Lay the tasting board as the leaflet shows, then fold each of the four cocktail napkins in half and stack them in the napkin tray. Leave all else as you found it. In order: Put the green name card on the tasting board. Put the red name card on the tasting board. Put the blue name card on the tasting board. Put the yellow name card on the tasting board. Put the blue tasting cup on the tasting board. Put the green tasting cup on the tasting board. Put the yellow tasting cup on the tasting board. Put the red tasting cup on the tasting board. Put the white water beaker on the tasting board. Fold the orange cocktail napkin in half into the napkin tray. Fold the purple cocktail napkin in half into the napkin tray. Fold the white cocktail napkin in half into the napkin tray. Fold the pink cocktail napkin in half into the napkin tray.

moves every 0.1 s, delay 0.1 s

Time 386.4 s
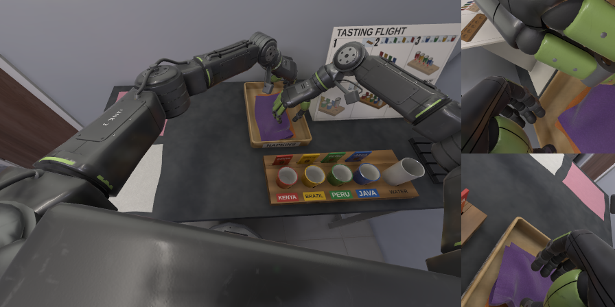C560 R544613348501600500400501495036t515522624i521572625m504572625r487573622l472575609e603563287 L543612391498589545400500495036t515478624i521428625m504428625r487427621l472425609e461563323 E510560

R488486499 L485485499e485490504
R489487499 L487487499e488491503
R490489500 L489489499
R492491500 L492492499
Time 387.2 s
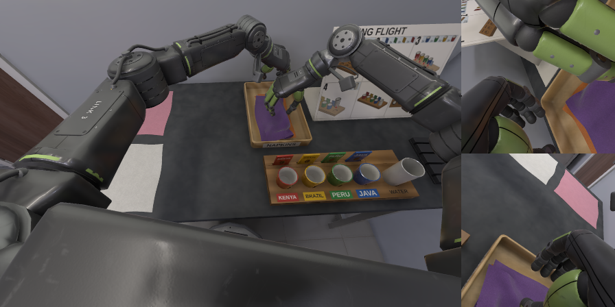C560 R538605348501600500400501495036t515522624i521572625m504572625r487573622l472575609e601560289 L536604391498589545400500495036t515478624i521428625m504428625r487427621l472425609e453558325 E510560

hold
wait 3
L500499499
hold
hold
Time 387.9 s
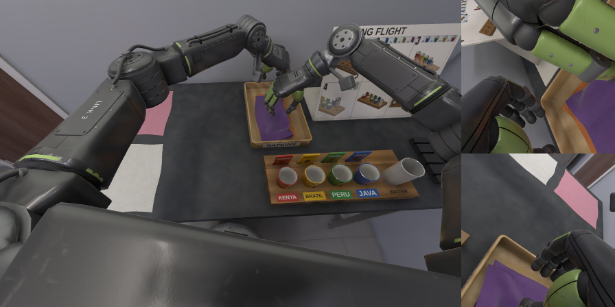C560 R538605348500600500400501495036t515522624i521572625m504572625r487573622l472575609e601560289 L536604391498589545400500495036t515478624i521428625m504428625r487427621l472425609e453559325 E510560

hold
B499504500
B497514500
B494528500
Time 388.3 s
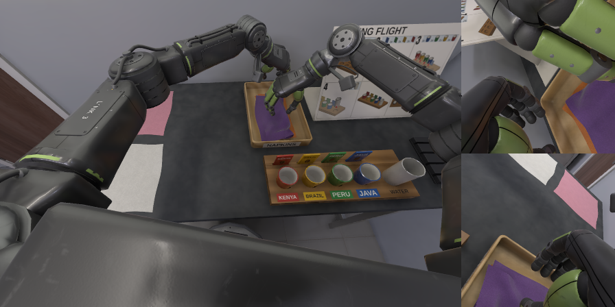C560 R537606348500600500400500495036t515522624i521572625m504572625r487573622l472575609e599560289 L535605391497589545400499495036t515478624i521428625m504428625r487427621l472425609e451559324 E510560

B491541500
B488550501
B487554501
R500499498 B488553500
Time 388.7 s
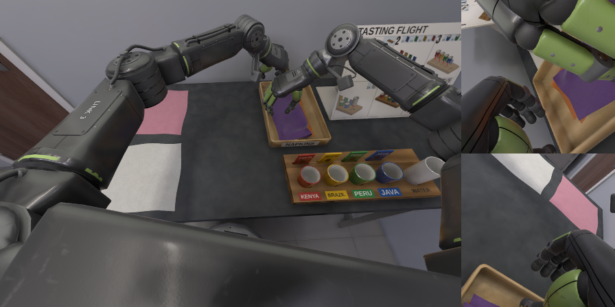C560 R537605348501600500400501495036t515522624i521572625m504572625r487573622l472575609e601560289 L535604391498589545400500495036t515478624i521428625m504428625r487427621l472425609e452559325 E510560

B490546500
B492535500
B495522500
B498508500
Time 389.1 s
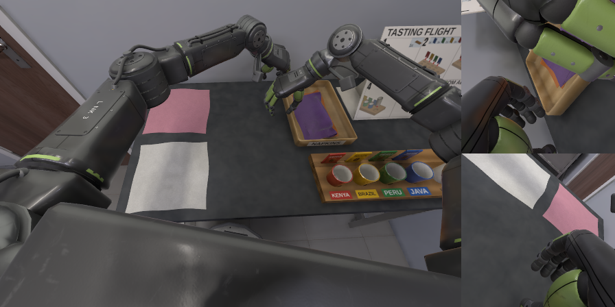C560 R539605348501600500400501495036t515522624i521572625m504572625r487573622l472575609e603560289 L537604391498589545400500495036t515478624i521428625m504428625r487427621l472425609e456559325 E510560

hold
hold
hold
hold
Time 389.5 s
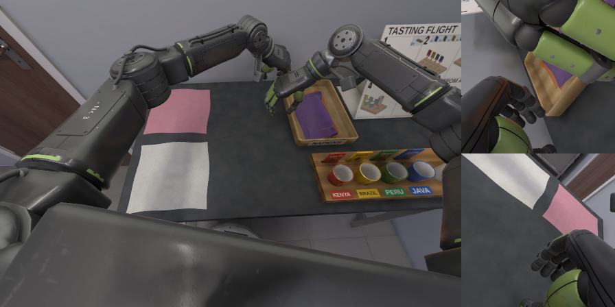C560 R537606348500600500400500495036t515522624i521572625m504572625r487573622l472575609e600560289 L535605391497589545400499495036t515478624i521428625m504428625r487427621l472425609e452559325 E510560

hold
hold
hold
hold
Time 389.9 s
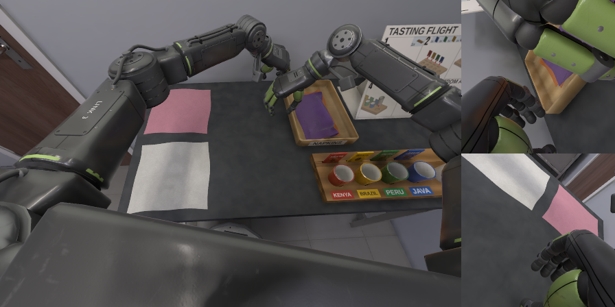C560 R538605348501600500400501495036t515522624i521572625m504572625r487573622l472575609e601560289 L536604391498589545400500495036t515478624i521428625m504428625r487427621l472425609e453559325 E510560

R493500494t500493500i500506500m500506500r500507500l500506500 L493500494t500507500i500494500m500493500r500493500l500494500
R485500488 L484500488
R477500482i500505500r500505500 L474501484l500495500
R472501478t500498500 L469502481
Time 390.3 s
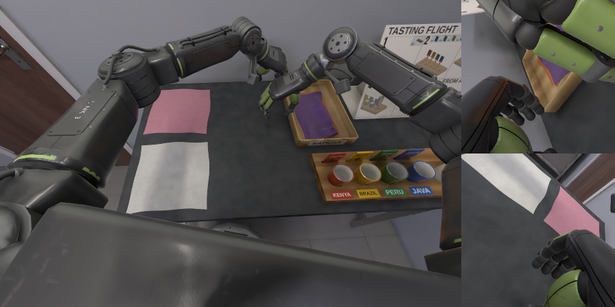C560 R532606344501600500400501495048t515515624i521578625m504578625r487579622l472581609e601561289 L529605387498589545400500495048t515485624i521422625m504421625r487421621l472419609e443559325 E510560

R471502477 L469502479
R471501477 L470502479
R471501477e495499504 L470503479
R472502478 L470503480
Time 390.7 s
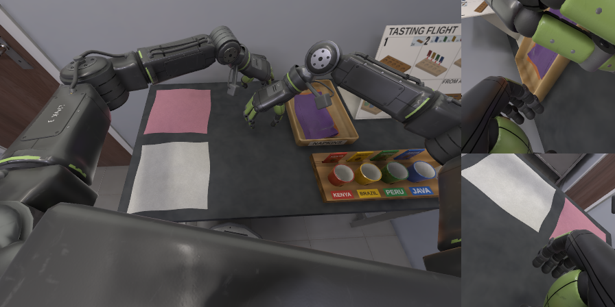C560 R519607334501600500400501495049t515515624i521578625m504578625r487579622l472581609e600561289 L516606378498589546400500495049t515485624i521422625m504421625r487420621l472419609e426560323 E510560

R472501478 L470502480
R472502477 L470502480e468497489
R472501477 L470502479e470498488
R472501477 L470502479e471501486
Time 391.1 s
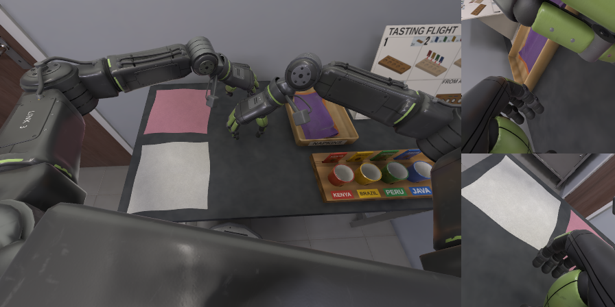C560 R507608324501600500400501495049t515515624i521578625m504578625r487579622l472581609e597562292 L503608370498589546400500495049t515485624i521422625m504421625r487420621l472419609e412560317 E510560

R472502478 L471503480e471501484
R472504478 L471504480e472499483
R472506478501500501500 L472505479498500500500
R473506478 L472505478497500500500
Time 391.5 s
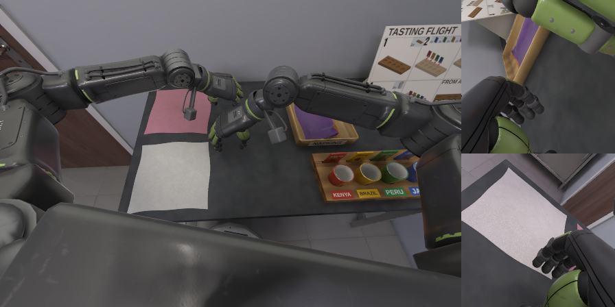C560 R494610315500600501400500495049t515515624i521578625m504578625r487579622l472581609e591563296 L490610361498589545400500495049t515485624i521422625m504421625r487420621l472419609e399560310 E510560

R474507479501501502500 L473506478496500500500
R473508479501501503500 L473507478496499499500
R473509479501501503500 L474508478496499499500
R473510479 L474508478496500500500
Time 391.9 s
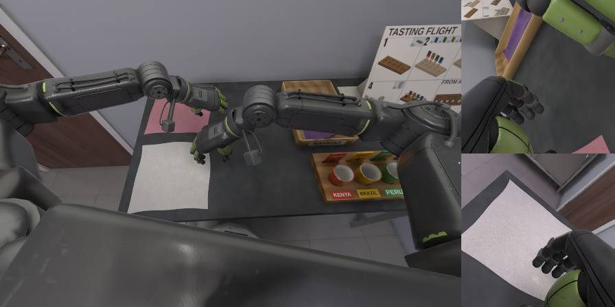C560 R482614306497600502400497496049t515515624i521578625m504578625r487579622l472581609e583566299 L478614352499592540400501494049t515485624i521422625m504421625r487420621l472419609e388560300 E510560

R473509480501500502500 L474507478496500499500
R473509479501501503500 L474507479496499499500
R473510479501501503500 L474508479496499500500
R474510479501500503500e476511503 L474508478496500500500
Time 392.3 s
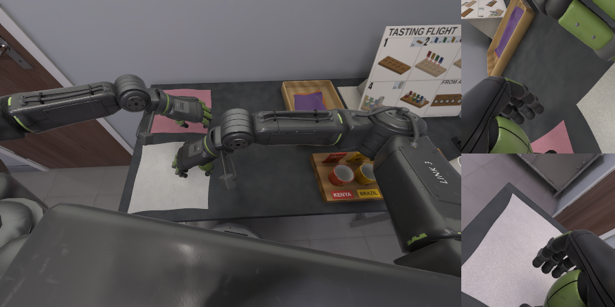C560 R470619297494600503400494497049t515515624i521578625m504578625r487579622l472581609e573572301 L466618342500594534400502493049t515485624i521422625m504421625r487420621l472419609e379558289 E510560

R474510480501501502500 L473508478496500499500
R474509480501501502500 L474508478496500499500
R476508482501500502500 L478506481496500499500
R481507485501500502500 L482505484497499500500
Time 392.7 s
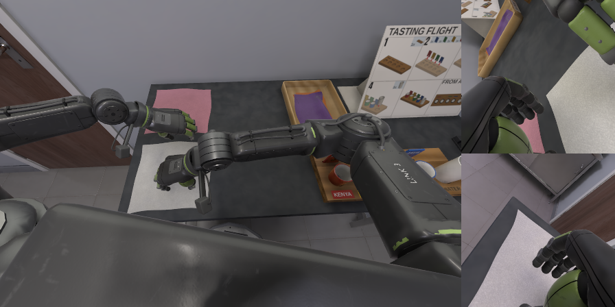C560 R458623289491600504400491498049t515515624i521578625m504578625r487579622l472581609e562577301 L455621333501596529400503493049t515485624i521422625m504421625r487420621l472419609e373555277 E510560

R486505488501501502500e485514495 L486504488498499500500
R491503491e490514494 L491503491498500500500
R496501495e494509496 L496501495
hold
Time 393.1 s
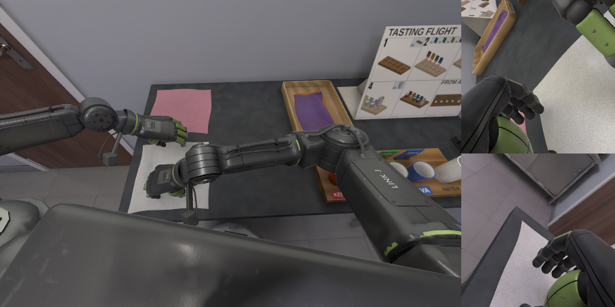C560 R453625286490599505401490499049t515515624i521578625m504578625r487579622l472581609e558583299 L450623330501597526400503493049t515485624i521422625m504421625r487420621l472419609e371554272 E510560

hold
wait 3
R502499499 L502499499
L503499499
R502499499
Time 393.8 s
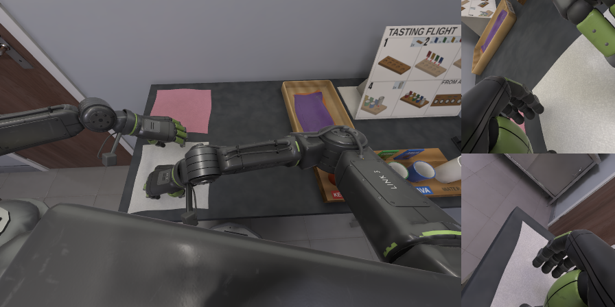C560 R454625286490599505401490499049t515515624i521578625m504578625r487579622l472581609e558583299 L450623330501597526400503493049t515485624i521422625m504421625r487420621l472419609e371554272 E510560

hold
hold
R501503498
R501507496e499512494
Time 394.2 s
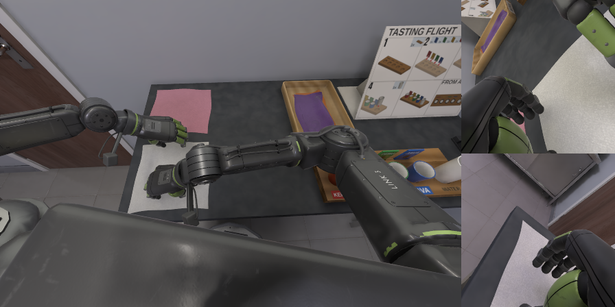C560 R454625286489599505401490499049t515515624i521578625m504578625r487579622l472581609e558583299 L450623330501597526400503493049t515485624i521422625m504421625r487420621l472419609e371554272 E510560

R501509497e499516492
R501507498e499514492
R501505499e499512493
R501505499e499511494
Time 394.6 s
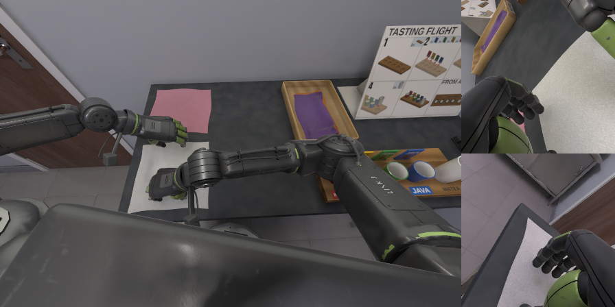C560 R454629285489599505401489499049t515515624i521578625m504578625r487579622l472581609e559590295 L450623330501597526400503493049t515485624i521422625m504421625r487420621l472419609e371554272 E510560

R501504499e499510494
R501502499e499509494
R501502499e499506496
R500503500
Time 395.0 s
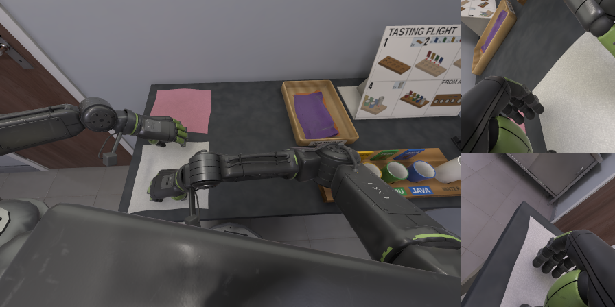C560 R454630285489599505401489499049t515515624i521578625m504578625r487579622l472581609e558593294 L450623330501597526400503493049t515485624i521422625m504421625r487420621l472419609e371554273 E510560

R499503500
R498503499
R497503499
R497503499t500503500
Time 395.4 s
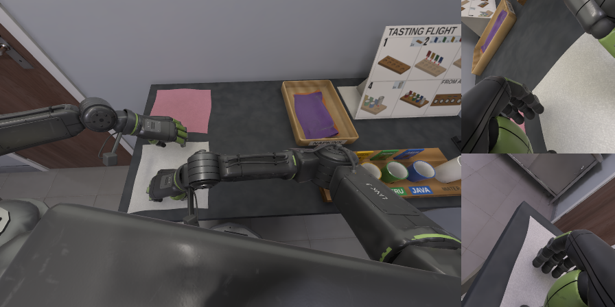C560 R453630285490599505401490499052t515512624i521578625m504578625r487579622l472581609e557593294 L450623330501597526400503493049t515485624i521422625m504421625r487420621l472419609e371554273 E510560

R497503499
R497503499t501507500
R497503499
R496503499t501510500
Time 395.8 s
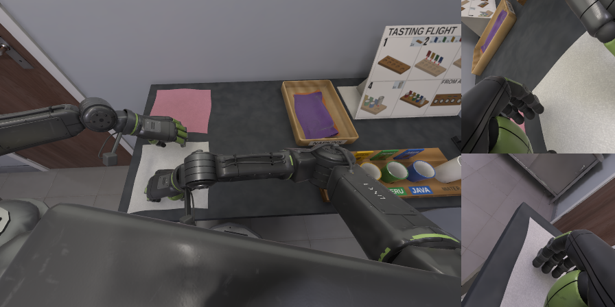C560 R452630285491599505400491499055t514508624i521578625m504578625r487579622l472581609e555593294 L450623330501597526400503493049t515485624i521422625m504421625r487420621l472419609e370554273 E510560

R495503499t501512500
R495503499t501515499
R496503499t501516499
R496503499t502517499
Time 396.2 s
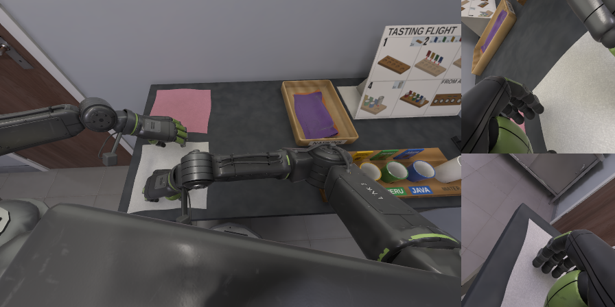C560 R450630285491599505400491499055t514509624i521578625m504578625r487579622l472581609e553593294 L450623330501597526400503493049t515485624i521422625m504421625r487420621l472419609e370554273 E510560

Rt502516499
Rt502516499
hold
hold
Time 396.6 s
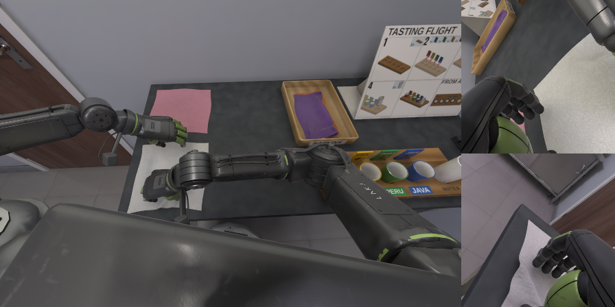C560 R449630285491599505400491499048t514516624i521578625m504578625r487579622l472581609e553593294 L450623330501597526400503493049t515485624i521422625m504421625r487420621l472419609e370554273 E510560

Rt502510499
hold
Rt502508499
hold
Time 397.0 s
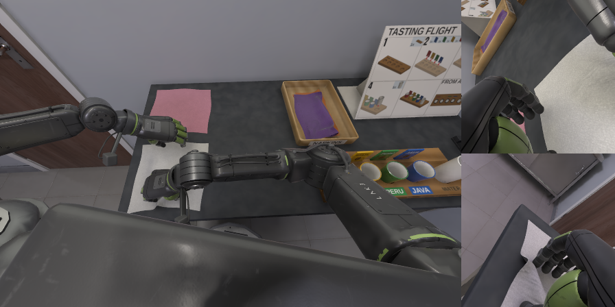C560 R449630285490599505400490499045t515518624i521578625m504578625r487579622l472581609e553593294 L450623330501597526400503493049t515485624i521422625m504421625r487420621l472419609e370554272 E510560

Rt503507499
Rt503506500
hold
Ri500499500m500499500r500499500l501499500
R500502500500503499500
R501501502500506496500t502506500i500498500m500498500r500497500l500498500
R500501501500506495500t501506499i500498500m500499500r500494500l500494500
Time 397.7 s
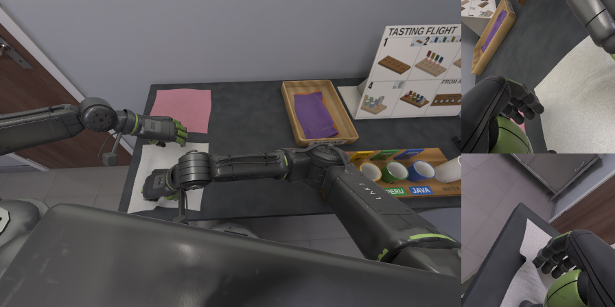C560 R450630286494600506400494503043t516520624i521577625m504577625r487578622l473580609e552592294 L450623330501597526400503493049t515485624i521422625m504421625r487420621l472419609e371554272 E510560

R499502500500504495500t500511498i500494500m500497500r500494500l500494500
R500501500500502496500t501520495i500489498m500494499l500495500
R500500499500501499500t502532489i500483496m500491498r500497500
R501500499500501500500t503531487i500481495m500489497r500496500l500496500
